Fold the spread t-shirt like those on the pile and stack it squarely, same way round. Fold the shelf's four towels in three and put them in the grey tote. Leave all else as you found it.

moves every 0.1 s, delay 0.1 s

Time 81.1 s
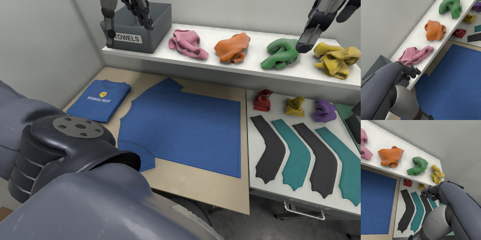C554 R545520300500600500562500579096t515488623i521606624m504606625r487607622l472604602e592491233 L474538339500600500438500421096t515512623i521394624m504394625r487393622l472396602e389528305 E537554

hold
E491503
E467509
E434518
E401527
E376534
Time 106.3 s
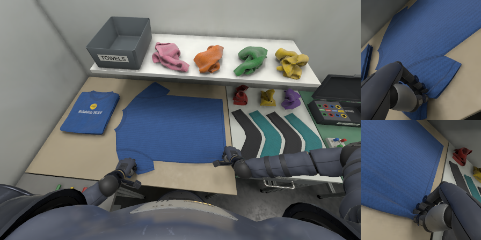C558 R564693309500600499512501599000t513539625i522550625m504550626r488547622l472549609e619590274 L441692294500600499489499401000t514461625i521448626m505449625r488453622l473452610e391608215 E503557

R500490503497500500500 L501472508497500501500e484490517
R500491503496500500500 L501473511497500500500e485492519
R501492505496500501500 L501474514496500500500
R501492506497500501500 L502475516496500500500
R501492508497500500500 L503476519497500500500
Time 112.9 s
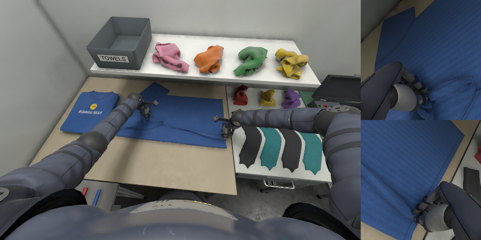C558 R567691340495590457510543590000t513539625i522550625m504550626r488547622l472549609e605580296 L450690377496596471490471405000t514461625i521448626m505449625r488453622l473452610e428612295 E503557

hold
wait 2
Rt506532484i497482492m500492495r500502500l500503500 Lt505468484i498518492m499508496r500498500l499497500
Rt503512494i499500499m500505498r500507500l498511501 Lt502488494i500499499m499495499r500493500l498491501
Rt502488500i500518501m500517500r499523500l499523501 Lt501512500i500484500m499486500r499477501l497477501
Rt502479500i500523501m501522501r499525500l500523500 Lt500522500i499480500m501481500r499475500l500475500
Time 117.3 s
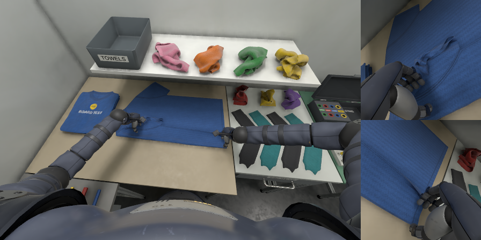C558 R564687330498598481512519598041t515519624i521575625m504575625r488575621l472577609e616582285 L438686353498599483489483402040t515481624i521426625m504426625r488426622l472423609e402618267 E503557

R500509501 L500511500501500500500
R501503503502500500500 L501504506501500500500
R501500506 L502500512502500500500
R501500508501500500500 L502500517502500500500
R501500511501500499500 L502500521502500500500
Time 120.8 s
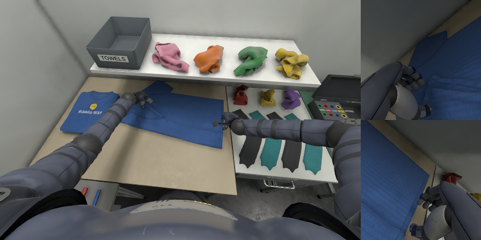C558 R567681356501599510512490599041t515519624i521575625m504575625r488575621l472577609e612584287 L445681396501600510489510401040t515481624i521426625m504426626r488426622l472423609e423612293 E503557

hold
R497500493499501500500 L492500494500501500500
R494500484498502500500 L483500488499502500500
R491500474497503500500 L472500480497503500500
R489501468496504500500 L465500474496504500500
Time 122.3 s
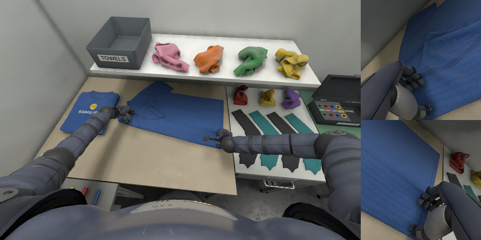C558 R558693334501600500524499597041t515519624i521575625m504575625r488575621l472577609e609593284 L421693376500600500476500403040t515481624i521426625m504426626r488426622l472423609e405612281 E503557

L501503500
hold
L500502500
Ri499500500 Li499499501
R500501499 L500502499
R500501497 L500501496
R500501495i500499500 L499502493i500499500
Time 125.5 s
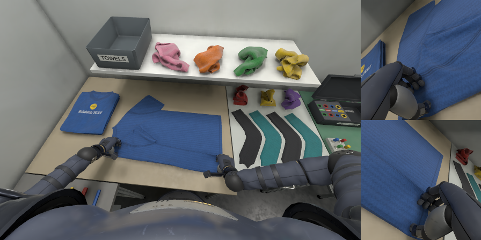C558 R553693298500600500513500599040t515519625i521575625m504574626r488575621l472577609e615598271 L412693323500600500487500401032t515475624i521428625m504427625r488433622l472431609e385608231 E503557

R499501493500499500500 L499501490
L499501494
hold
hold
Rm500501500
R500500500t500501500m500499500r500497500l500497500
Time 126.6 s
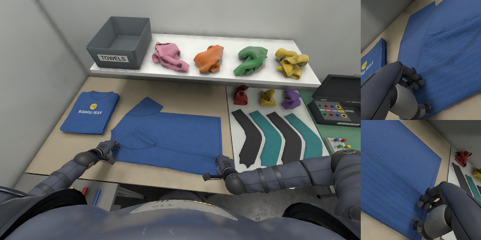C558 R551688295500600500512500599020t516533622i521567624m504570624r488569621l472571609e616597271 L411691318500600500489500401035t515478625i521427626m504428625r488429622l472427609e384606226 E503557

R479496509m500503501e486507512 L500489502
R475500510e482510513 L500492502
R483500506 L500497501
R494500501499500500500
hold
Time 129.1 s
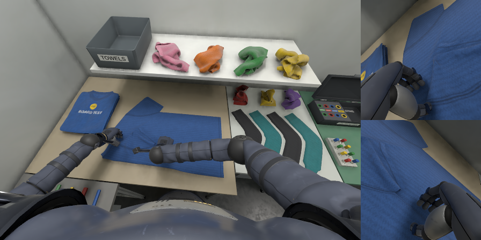C558 R478688321500600497511503599036t515521624i521572625m504572625r488573621l472575609e553612290 L412690335500600497489497401035t515478625i521427626m504428625r488427622l472425609e386610242 E503557

R492511506e489510486 L500505501
R497510503e494509488 L500505500
R499507501e497507491 L501505500
R500506500e499506493 L501505501
R500505500e499505493 L500504500
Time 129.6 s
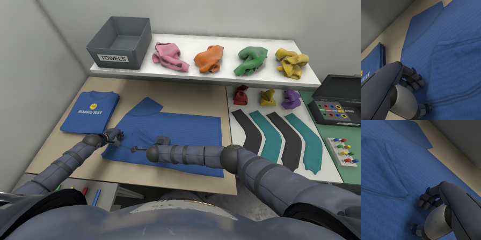C558 R474693324500600497511503599036t515521624i521572625m504572625r488573621l472575609e547617284 L412693336500600497489497401035t515478625i521427626m504428625r488427622l472425609e388611244 E503557

L500502500
hold
L500502500
Lt500500499i501500499
Ri501500500 Lm500499500
Rt501496500i501505500m500505500r500504500l500505500 Lt500503499i501497499m500496500r500497500l500497500
R501501499t501487500i501514500m500514500r500512500l501511500 L500502498t499513500i500487500m500486500r500489500l501489500
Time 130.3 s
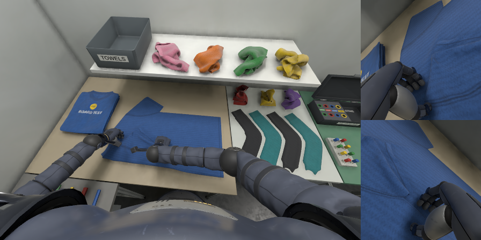C558 R474694324500600497511503599036t514521624i521572625m504572625r488573621l472575609e546618283 L412693337500600497489497401036t515479624i521428625m504428625r488427622l472425609e388612244 E503557

R500501498t501485500i500516500m500515500e501504494 L500501497t500521500i500479500m500478500r500486500l501487500
R500501497t501486500i500514500m500514500e500506491 L499501496t500522499i500479499m500478499r500487500l501491500
R500501497t501490500r500502500l500502500e500505492 L499502497t500517499i500484499m500482499
Re501503496 L500502497t500510499l500499500
R501501499t500502500i500503500m500504500r500499500l500499500 L500501497t500501500i499500500m500496500r500501500
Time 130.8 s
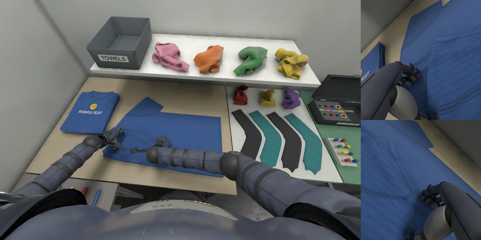C558 R474694323500600497511503599069t516505624i521589625m504588625r488584621l473586609e547620280 L412694335500600498489498401083t515502623i521404624m504404624r488411622l473412609e388611243 E503557

R501501498t500517499i499493500m500497500 L500501497t501482501i499512501m500506501r500503500l499500500
R500501498t500531497i499485500m500492500r500499500 L500501497t501467499i499521501m500512501l500501500
R500501498t502539492i499479499m500488499 L500501496t502459496i500524500m500515501
R500501497t501528493i500483498m500488499r500495500l500496500 L499502496t502471495i500519499m500514500r500505500l500504500
Rt500511497i500489498m500490499r500490500l500490500 L499502496t501487497i500514498m500513499r500512500l500511500
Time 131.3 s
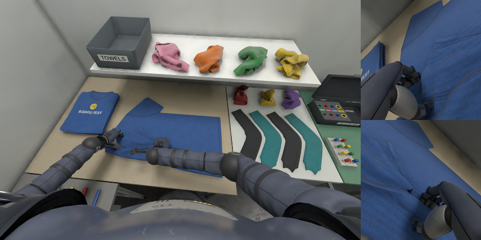C558 R474694322500600498511503599035t516530622i521577625m504582625r488583621l473585609e547620279 L412693334500600498489498401045t516476623i520420625m504413625r488414622l472412609e387611241 E503557

R500501498t499496502i500496499m500493500r500488500l500488500 Lt499500500i500509499m500511500r500515500l500515500
Rt499491504i500499500r500489500l500490500 L500501497t499506502r500513500l500513500
Rt499491504i500501501m500497501l500494500 Lt499507503i500502501r500509500l500508500
Rt499492503r500496500 Lt499507503i500500501m500502501r500506500l500505500
Rt499494502i500502501m500499501r500498500l500498500 Ll500504500
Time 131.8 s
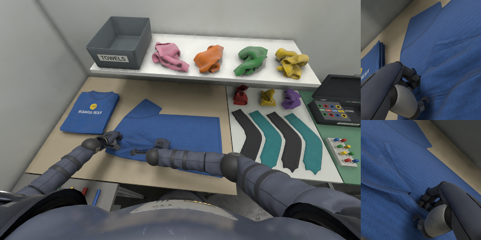C558 R474694321500600497511503599020t516535622i521569624m504572624r488569621l473571609e547621279 L412694332500600498489498401022t516468622i520433625m504428624r488432622l472430610e387611240 E503557

Ri500501500m500499500r500498500l500498500 Lm500502500r500503500l500504500
Rt499497501m500499500r500498500l500498500 Li500501500m500502500r500503500
Rt500497501i500501500 Lt500502500l500502500
Rt500497501 Lr500502500
Rt500497501 Ll500501500
hold
Lt500502501
R500501500t500497500
R500500501t500496501i500501501m500501501r500501500l500501500 L500501502t500504501i501498501m500499501r500498500l500498500
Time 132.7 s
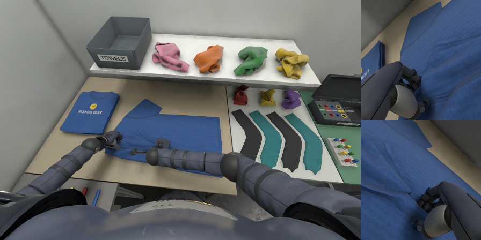C558 R474694321499600497511503599025t516530624i521570625m504570625r488566621l473568609e547621279 L412694332500600498489498401024t515471624i520434625m504431625r488437622l472435610e387611240 E503557

R500499503t499492501i500503501m500502501r500505500l500505500 L500500505t500507501i501495501m500497501r500492500l500493500
R500496505t499490500i500504500m500504500r500508500l500508500 L500496506t500508500i500492500m500495500r500490500l501490500
R500493505t500491500r500508500l500508500 L500493505t500507500i500493500r500490500l500490500
R500488503t500494500 L500488504
R500484500t500498500r500502500l500502500 L501484501t500502500m500499500
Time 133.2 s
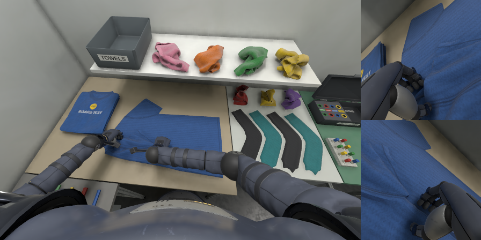C558 R474691323500600497511503599039t515520624i521574625m504574625r488574621l473576609e547620279 L412691334500600497489497401038t515480624i521427625m504426625r488427622l473425610e387610242 E503557

R500484499 L501484500
R500486500 L500486500
R501492500 L500492500
hold
hold
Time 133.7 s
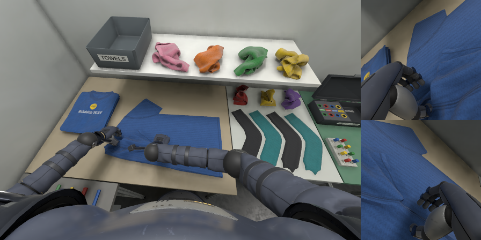C558 R474685323500600497511503599041t515519624i521574625m504575625r488575621l473577609e549619281 L412685335500600497489497401040t515481624i521426626m504426625r488425622l472423610e384608241 E503557

R500500500
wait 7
R500499500e501502504 Le498502500
Re502505505 Le496504499
Re502508504 L499499500e496505499
Re502509503 Le495505499
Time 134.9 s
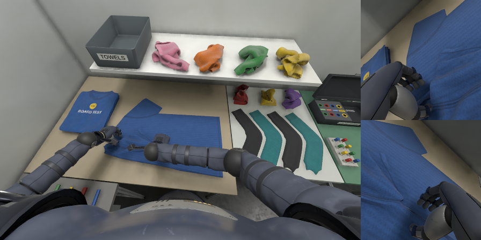C558 R474684323500600497511503599041t515519624i521574625m504575625r488575621l473577609e550619282 L412684335500600497489497401040t515481624i521426626m504426625r488425622l472423610e383608241 E503557

Re502511503 Le494507499
Re502513504 Le494508499
Re502514504 Le493509499
Re502515505 Le492509500
Re502516505 Le492510500
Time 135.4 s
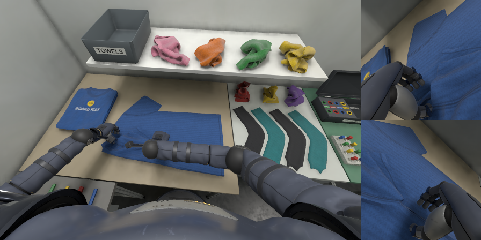C558 R474676323499600497511503599041t515519624i521574625m504575625r488575621l473577609e551618284 L412676335500600497489497401040t515481624i521426626m504426625r488425622l472423610e380603241 E503557

Re502516505 Le492510500
Re501516505 Le492510501
Re501516506 Le492509501
Re500516506 Le492509501
Re500516505 Le493509501
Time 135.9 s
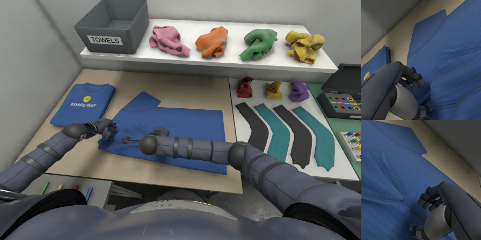C558 R474664323499600497511503599041t515519624i521574625m504575625r488575621l473577609e552615287 L412665335500600497489497401040t515481624i521426626m504426625r488425622l472423610e376598241 E503557

Re499516505 Le493509501
Re499516505 Le493509502
Re498516506 Le493509502
Re498516506 Le493509502
Re498516506 Le493509502
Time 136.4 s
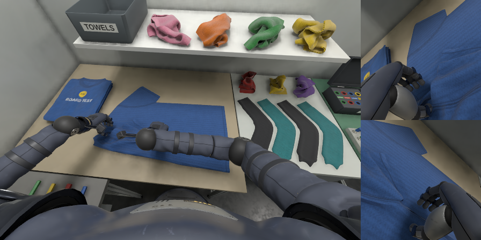C558 R474653323499600497511503599041t515519624i521574625m504575625r488575621l473577609e552613290 L412653335500600497489497401040t515481624i521426626m504426625r488425622l472423610e373591241 E503557

Re498515505 Le494508502
Re498512504 Le495506502
Re498510504 L501500500e496505502
R500501500e498508503 Le497504502
R500501500e498507502 L500501500e498504501
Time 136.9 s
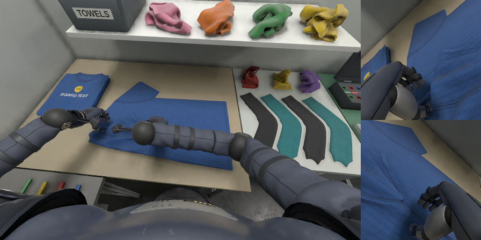C558 R474643323499600497511503599041t515519624i521574625m504575625r488575621l473577609e551610292 L412643335500600497489497401040t515481624i521426626m504426625r488425622l472423610e370585242 E503557

Re499505502 Le498503501
hold
hold
hold
hold
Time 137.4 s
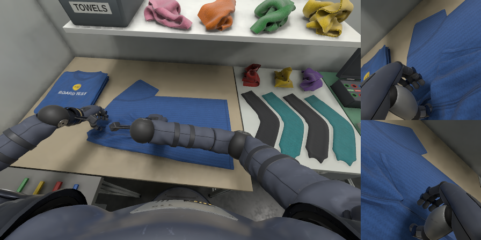C558 R474640323500600497511503599041t515519624i521574625m504575625r488575621l473577609e550609293 L412640335500600497488497401040t515481624i521426626m504426625r488425622l472423610e369583243 E503557

R498500502500499500500t500505500i500496500m500495500r500495500l500495500 Lt500495500i500506500m500504500r500505500l500503500
R495499505502497500500e500493508 L501500499500501500500
R491497508504494501500r500495500e501486514 L502499498500503500500t500495500i500506500m500504500r500505500l500503500
R488496511505492501500t500504500i500496500m500495500r500495500l500495500e501481517 L502499498500504500500t500496500i500506500m500504500r500505500l500504500
R486496514505491501500t500503500r500495500l500495500e500479516 L502499498501504500500t500496500i500506500m500504500r500505500
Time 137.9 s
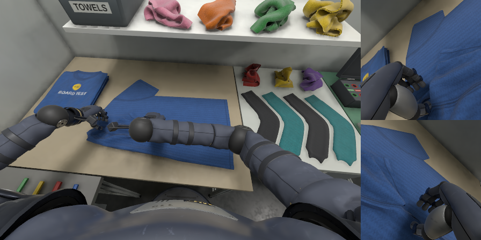C558 R471639325499600501505499600032t515524624i521570625m504570625r488570621l473572609e550606296 L413640334500600497486497401030t515476624i521432626m504430625r488430622l472426610e368582242 E503557

R484496515506490502500t500503500i500496500m500495500r500495500l500495500e499483512 L502499497501504500500t500496500i500506500m500504500r500506500l500504500
R483496516506489502500t500504500i500496500m500495500r500495500l500495500 L503499496500505500500t500496500i500506500m500504500r500506500l501505500
R483497516506489502500i500496500m500495500r500495500l500495500 L503499496500505500500t500496500i500506500m500504500r500506500l501506500
R483497516507489502500t500504500i500496500m500495500r500495500l500495500 L502500496500505500500t500496500i500506500m500504500r500506500l500506499
R483497516507489502500t500504500i500496500m500495500r500495500l500495500 L502500496500505500500t500496500i500506500m500504500r500506500l500506499
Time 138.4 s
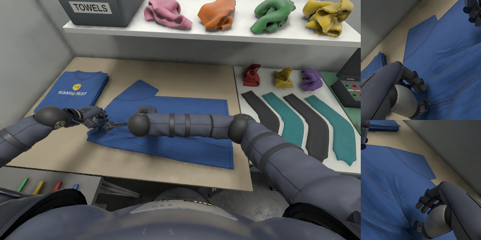C558 R463637334496599510487489599021t515528624i521565625m504563625r488563622l472565609e550598302 L414639333500600498478498402018t515471624i521440626m504435625r488438622l473433610e367579242 E503557

R483498516506489502500t500504500i500496500m500495500r500495500l500495500 L502499496501505500500t499496500i500506499m500504500r500506500l500506500
R483499516507489502500t500504500i500496500m500495500r500495500l500495500 L502499495501504500500t499496500i500506499m500505500r500506500
R483499516507489502500t500504500i500496500m500495500r500495500l500494500 L501500495500504500500t500496500m500505500r500506500l500504500
R484500516506489502500t500504500i500496500m500495500r500495500l500494500 L501500495500505500500t500495500i500502500m500505500l500506500
R484500517506489502500t500504500i500496500m500495500r500495500 L501500495500505500500t500495500m500505500
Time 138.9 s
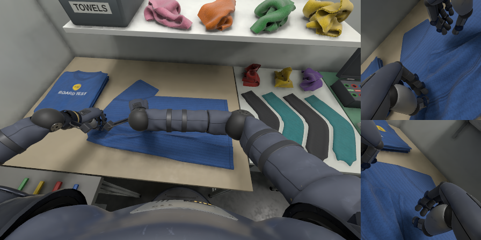C558 R452636344489597522466476591008t515534624i521558625m504555625r488555622l472556609e548595304 L415639330499600499469499405003t515465624i521449625m504443625r488448622l472441609e366575241 E503557

R483500517507489502500t500504500i500496500r500497500 L501500494500505499500t500495500m500505500l500505500
R483500516507489502500t500504500i500496500 L500500494500505499500t500495500m500505500
R484501516506489503500t499504500i500495500 L500500494501505500500t500496499i500503500m500501500
R484503517505489504500t499505500 L500500494501505500500t502485494i499508497m500503498
R484506518505489504500t500503499i500498499m500499499 L500500494500504500500t503473487i498515493m500506496
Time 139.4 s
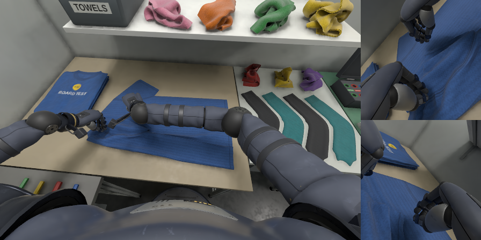C558 R443637353480593530449464578000t515540624i521553626m504551625r488551622l472553609e545593305 L415639327500600500460500408000t515459625i521449626m504449625r488449622l472447609e365572238 E503557

R484508518505488504500t502515495i500492497m500496498 L500501494500503500500t502481492i499511495m500504498
R484510517504488504500t502518493i499490496m500495498 L500503494500503500500t502491497i500507497m500501499
R486511516504490504500t501508497i500495498m500498499 L499506494t502500500i503503499m500499501
R487510514504491504500t500501499i500497499m501500500 L499509494
R491508510503494503500i500498499m501500500 L500508495
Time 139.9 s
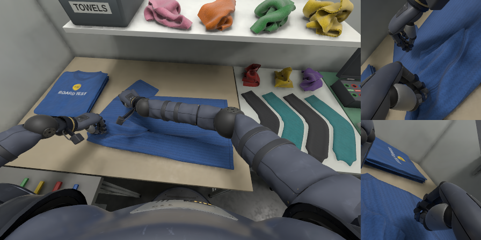C558 R435641362469590532438456565000t515544624i521552626m504549625r488551622l472553609e539592304 L414641324500600500455500410000t514456623i521448626m504449624r488449622l472447609e366573235 E503557

R494505506502496502500 L500506497m500501500
R497507503m500499500 L500508498
R500510501500499500500 L500510499
R500510500 L500509500
R500508500 L501508500
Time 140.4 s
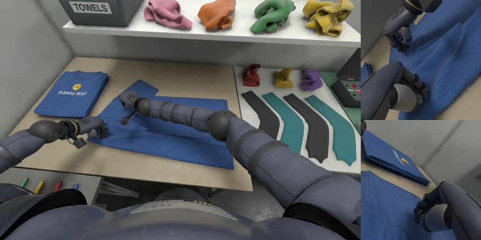C558 R432646365464588532434452558000t515542624i521552625m505549625r488551622l472553609e534593302 L414646323500600500456500410000t514458624i522449625m504449625r488449622l472447609e366574234 E503557

R500507500i500497499 L501507500t502486494i499510496m501503498r500504500l500504500
R500505499 L500505500t504474487i498517493m501506496
R500503500m500498499r500496500l500498500 Lt505469483i497520491m501508496
R501501500t502515495i499491497m500495498l500496500
Rt504527487i498485493m500491496 Li500521490m500508496
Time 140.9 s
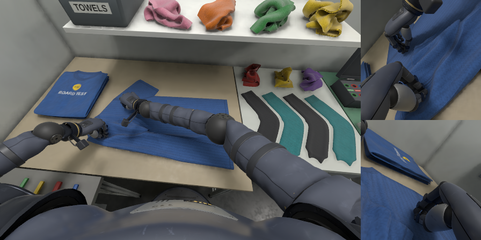C558 R432649365464588532435452558000t515542624i521552625m505549625r488549622l472552609e533595300 L414648323500600500456500410000t513453622i520449626m505449625r488453622l472451609e366576235 E503557

Rt505532483i498482491m500490495 Lt506473485
Ri499481491
hold
Rt505527485
hold
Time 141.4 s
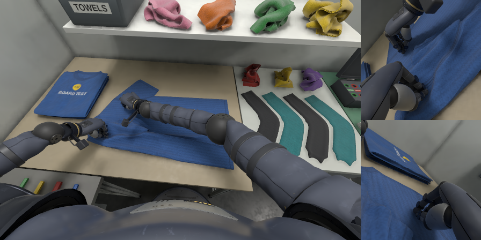C558 R432649365464588532435452558000t514549621i523553626m503546624r488547622l472549609e533595300 L414648323500600500456500410000t512452622i521450625m503449625r488453622l472451609e366576235 E503557

Rm502493496
hold
hold
Ri496480491
hold
hold
Rt505525486
Ri496481491
Rm502492496
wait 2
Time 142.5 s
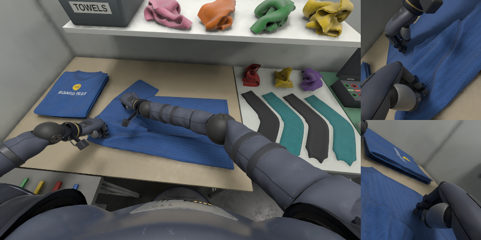C558 R432649365464588532435452558000t514554620i522551625m505547625r488547622l472549609e533595300 L414648323500600500456500410000t512452622i521450625m503449625r488453622l472451609e366576235 E503557

Ri497481491
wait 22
R500501500 L500501500
R500503500
L500501498
L499501496
L499501493
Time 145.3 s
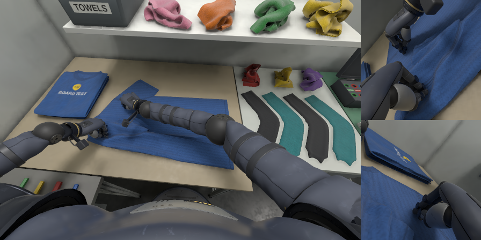C558 R432649365464588532434452558000t516553621i523551626m506546624r488547622l472549609e532595300 L414648322500600500456500410000t512452622i521450625m503449625r488453622l472451609e366576235 E503557

L499501490
L499501488
L499501487e501498487
L499501486
L499501486
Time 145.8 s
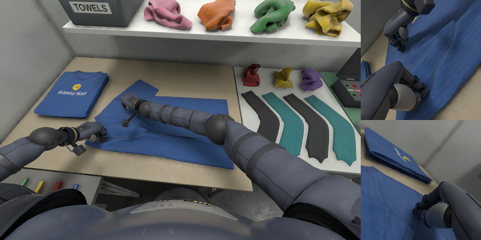C558 R432649365464588532434452558000t516553621i523551626m506546624r488547622l472549609e533595300 L414648318500600500456500410000t512452622i521450625m503449625r488453622l472451609e367575229 E503557

L499501486
L498501486e507506481
L498501487e508508481
L498501489e508509483
L499501492e507508487
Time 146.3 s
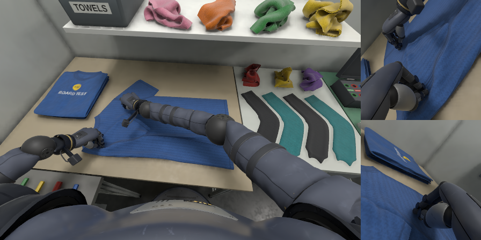C558 R432649365464588532434452558000t516553621i523551626m506546624r488547622l472549609e533595300 L413648310500600500456500410000t512452622i521450625m503449625r488453622l472451609e370578220 E503557

L500501494e506507491
Le504505495
hold
hold
hold
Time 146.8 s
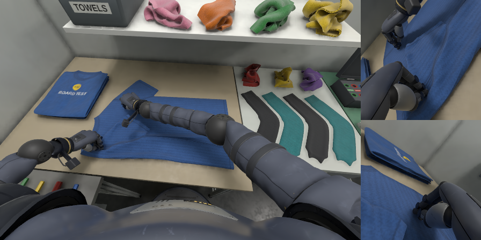C558 R432649365464588532434452558000t516553621i523551626m506546624r488547622l472549609e533595300 L413648308500600500456500410000t512452621i521450625m503449625r488453622l472451609e372581215 E503557

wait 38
L499501498e503504496
L499501496500499500500e506507492
L499501493500498500500e509510487
L499501491500497500500e512511484
L499501489500496500500e514511482
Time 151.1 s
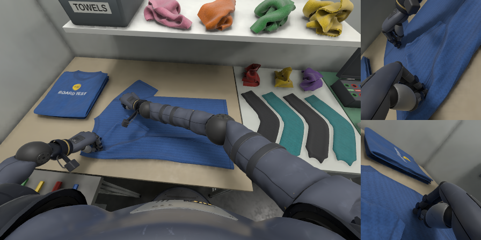C558 R432649365464588532435452558000t516553621i523551626m506546624r488547622l472549609e533595300 L412648306500600500457500410000t512452621i521450625m503449625r488453622l472451609e374583212 E503557

L499501488500496500500e515510482
L499501488499496500500e515510483
L499501490499496500500e514510485
L499501493e512509488
R500501501 L499501495500499500500e511509491
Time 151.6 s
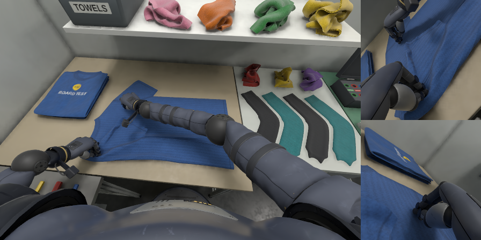C558 R432649365464588532435452558000t516553621i523551626m506546624r488547622l472549609e532595300 L412648300500600500464500407000t512452621i521450625m503449625r488453622l472451609e382588203 E503557

L499498497e509508494
L500494499e506506497
L503486503
L506480505
L504486504
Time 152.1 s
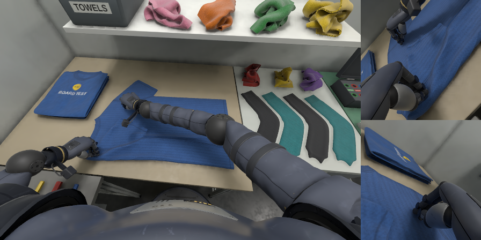C558 R432649365464588532434452558000t516553621i523551626m506546624r488547622l472549609e533595300 L413644300500600500464500407000t512452621i521450625m503449625r488453622l472451609e385592201 E503557

L502495502
hold
L500500500i498518491r500496500l500498500
Ll500496500
Li498518491
Lt506479489i497514493m501507496
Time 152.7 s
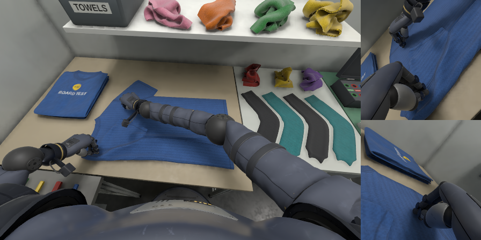C558 R432649365464588532434452558000t516553621i523551626m506546624r488547622l472549609e532595300 L413641301500600500464500407000t513452621i522451625m503449625r488451622l472449609e384591202 E503557

Lt504487494i498509496m501504498
Lt503495498i499504499m501502499
Lt501505501i499498501m501500500
Lt501505501
hold
